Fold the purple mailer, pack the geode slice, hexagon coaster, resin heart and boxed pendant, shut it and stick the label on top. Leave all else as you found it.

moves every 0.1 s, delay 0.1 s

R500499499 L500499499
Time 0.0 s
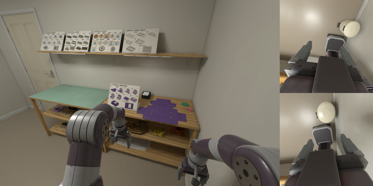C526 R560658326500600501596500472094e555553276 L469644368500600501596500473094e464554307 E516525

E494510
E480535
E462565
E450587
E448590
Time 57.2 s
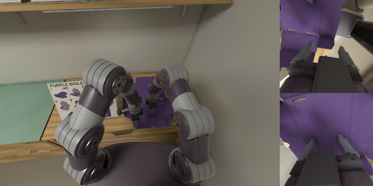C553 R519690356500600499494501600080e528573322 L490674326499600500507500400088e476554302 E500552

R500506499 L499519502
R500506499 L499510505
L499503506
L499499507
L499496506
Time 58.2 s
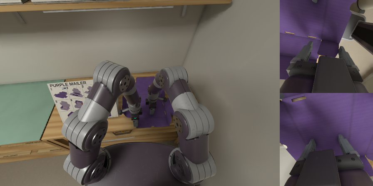C553 R519690357500600501494499600080e528574323 L490680332500600499507499400089e477559308 E500552

L501488513
L501489516
L501491518
L501493518
L500494517
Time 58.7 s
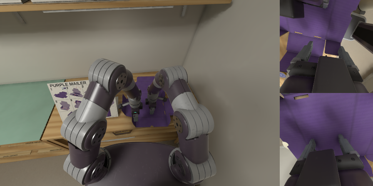C553 R519690358500600501494499600080e528574323 L491674339501600500508500400088e475557308 E500552

L500495517
L500496517
L499498518
L499500518
L499502517
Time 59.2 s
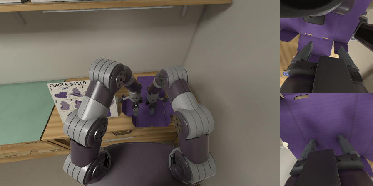C553 R519690357500600501494499600080e528574323 L491672348500600500507500400088e473559311 E500552

L499503516
L499503514
L499502508
hold
hold
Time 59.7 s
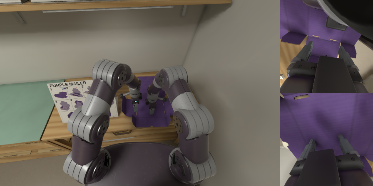C553 R519690357500600501494499600080e528574322 L490673356500600500507500400088e473563316 E500552

hold
R500505498 L500490499
R500504498 L500482498500498500460
R500503497 L500483494500493500460
R500503496499498500500 L500488489500487500460
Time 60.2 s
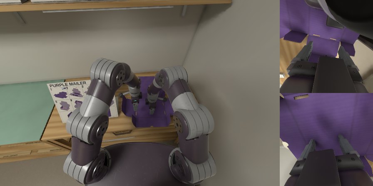C553 R519690357500600501494499600080e528574322 L490670356500600500509500400087e472560314 E500552

R501503494499496500500 L500493485500484501484
R502503492499496500500 L500497484500483501500
R502503490499496499500 L500500484500482500500
R503503490499495499500 L500500484500481500500
R503503491499496501500 L500500484500481500500
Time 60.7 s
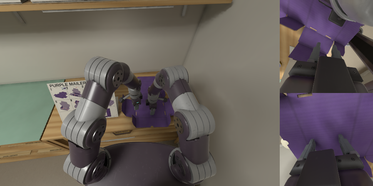C553 R519690355500600501489499599080e528573321 L490667348500600501538501407040e472555308 E500552

R502503494498497502500 L500500483500482500500
R502503494498498504500 L500500484499482500500
R501503495498499506500 L500500484499482500500
R501503496497500507500 L500499484500482500500
R501503497498501507500 L500499484500482500500
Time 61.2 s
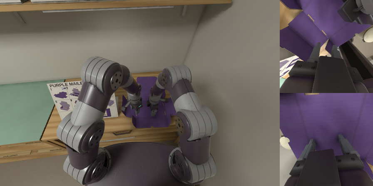C553 R520690353494600500484499599080e531572321 L490667340500600500568500427040e472553304 E500552

R501503498498501505500 L500500484500481500500
L500500484500482500500
R501503498499500500500 L500500484499482500500
L500500484499482500500
L501500485500482500500
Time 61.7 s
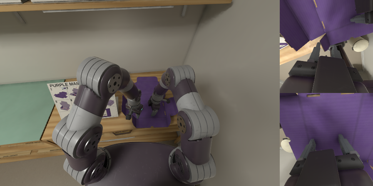C553 R520690353486599498485499599080e534572322 L490667331500600500589500455040e473551300 E500552

L501500484500482501500
L500500483500482501500
L500500484500482500500
L500500484499481500500
L500499485500482500500
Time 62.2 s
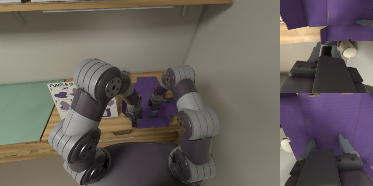C553 R520690353486599498485499599080e534572322 L490668323499600500599501488040e473549296 E500552

L500500487500486500500
L501500491500490500500
hold
L500499498
hold
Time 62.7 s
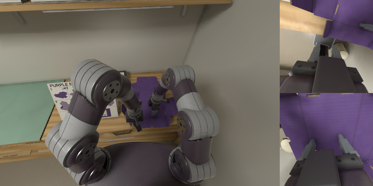C553 R520690353486599498485499599080e534572322 L490668317500600500599500511040e473548293 E500552

hold
R501498498 L493507510499504500500
R501493500499501500500 L487515519499507499500
R501492510499507500500 L491520514500506499500
R501496516500512500500 L498521504
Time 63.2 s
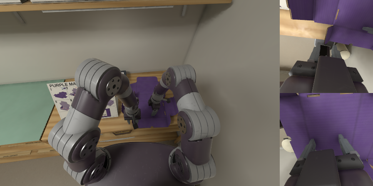C553 R520688354486599498487500599080e534571321 L487672322500600499600500505040e472550297 E500552

R501503512500509500500 L505517499
R500508505 L508511499501500500490
R500508501 L509505499
R499506499 L509501500500500500486
R499506499 L507499500
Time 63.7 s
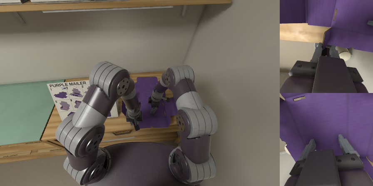C553 R520690359486599500497500600080e534574324 L490679323500600500600500504017e477556303 E500552

L504499501
R499506499499500500500
L500500500
hold
L500500500500500500484
